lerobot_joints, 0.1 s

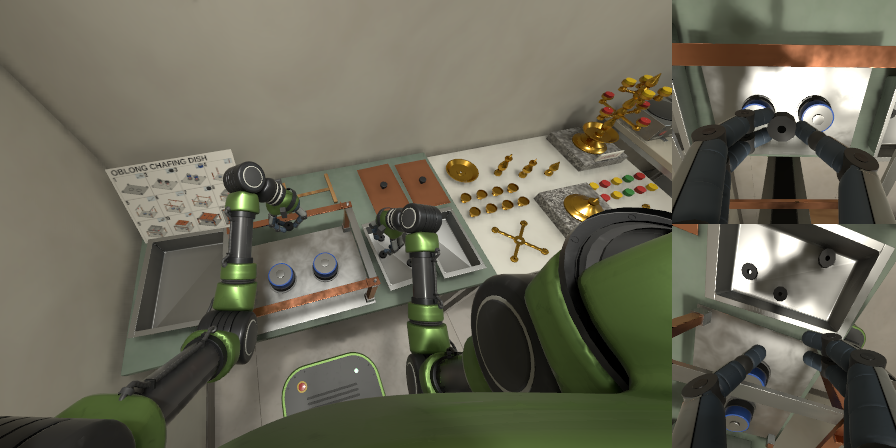R joints 15 -9 121 26 -80 142, 452 -265 178, 2 2 -100, -90 -44 -3, 37, tips 0 -27 146, 12 27 147, -12 27 147. L joints -16 21 95 40 -103 116, 553 13 238, 0 0 -100, -8 -100 0, 20, tips 0 19 144, 12 -18 146, -12 -18 146. Torso joints 739. Base. Camera 100 -18 930, 51 -13 -85, -25 -97 0
{"right_j1.pos": 14.7, "right_j2.pos": -8.6, "right_j3.pos": 121.1, "right_j4.pos": 26.4, "right_j5.pos": -80.0, "right_j6.pos": 142.1, "right_grip.pos": 29, "right_thumb_x.pos": 0.0, "right_thumb_y.pos": -27.4, "right_thumb_z.pos": 145.8, "right_index_x.pos": 11.5, "right_index_y.pos": 26.7, "right_index_z.pos": 146.9, "right_middle_x.pos": -11.5, "right_middle_y.pos": 26.9, "right_middle_z.pos": 146.5, "left_j1.pos": -16.0, "left_j2.pos": 21.1, "left_j3.pos": 95.1, "left_j4.pos": 40.3, "left_j5.pos": -102.6, "left_j6.pos": 115.5, "left_grip.pos": 16, "left_thumb_x.pos": 0.0, "left_thumb_y.pos": 18.6, "left_thumb_z.pos": 144.1, "left_index_x.pos": 11.5, "left_index_y.pos": -18.5, "left_index_z.pos": 146.1, "left_middle_x.pos": -11.5, "left_middle_y.pos": -18.3, "left_middle_z.pos": 146.3, "t1.pos": 738.9, "forward.pos": 0.0, "left.pos": 0.0, "turn_left.pos": 0.0}

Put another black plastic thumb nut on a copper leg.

{"right_j1.pos": 16.2, "right_j2.pos": -6.9, "right_j3.pos": 108.4, "right_j4.pos": 22.2, "right_j5.pos": -67.3, "right_j6.pos": 145.1, "right_grip.pos": 30, "right_thumb_x.pos": 0.0, "right_thumb_y.pos": -27.7, "right_thumb_z.pos": 146.1, "right_index_x.pos": 11.5, "right_index_y.pos": 26.8, "right_index_z.pos": 146.8, "right_middle_x.pos": -11.5, "right_middle_y.pos": 26.5, "right_middle_z.pos": 147.3, "left_j1.pos": -16.0, "left_j2.pos": 21.1, "left_j3.pos": 95.2, "left_j4.pos": 40.3, "left_j5.pos": -102.6, "left_j6.pos": 115.6, "left_grip.pos": 4, "left_thumb_x.pos": 0.0, "left_thumb_y.pos": 6.6, "left_thumb_z.pos": 140.1, "left_index_x.pos": 11.5, "left_index_y.pos": -5.5, "left_index_z.pos": 141.1, "left_middle_x.pos": -11.5, "left_middle_y.pos": -5.3, "left_middle_z.pos": 141.3, "t1.pos": 738.9, "forward.pos": 0.0, "left.pos": 0.0, "turn_left.pos": 0.0}
